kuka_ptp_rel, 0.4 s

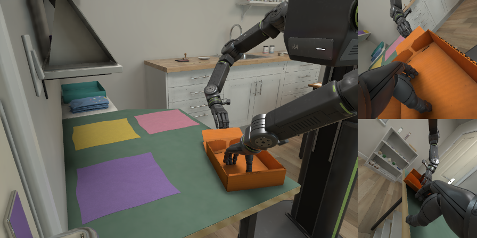R joints 30 60 -78 97 145 -31 -112, 351 -145 30, 6 43 -90, 12 89 43, 47, tips 13 9 104, 17 69 105, 3 70 106, -10 70 102, -23 71 92. L joints 70 43 -117 93 -71 21 122, 419 122 14, 1 0 -100, -8 100 0, 70, tips 13 2 104, 18 -81 105, 4 -80 105, -10 -81 102, -22 -79 90. Torso joints 798. Base. Camera 768 672 435, -24 -90 -37, -97 26 -1

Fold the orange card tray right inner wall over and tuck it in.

R: PTP_REL {A1 -5.20, A2 -0.08, A3 4.97, A4 -0.51, A5 0.35, A6 -2.00, A7 -2.39}
R: GRIP(47.5)
R: SET_middle({middle_x 0.0, middle_y -1.2, middle_z -1.0})
L: PTP_REL {A1 0.19, A2 -0.14, A3 -0.24, A4 0.03, A5 -0.21, A6 -0.12, A7 0.57}
L: GRIP(71.2)
L: SET_index({index_x 0.0, index_y 0.3, index_z 1.3})
L: SET_middle({middle_x -0.7, middle_y -0.3, middle_z 1.1})
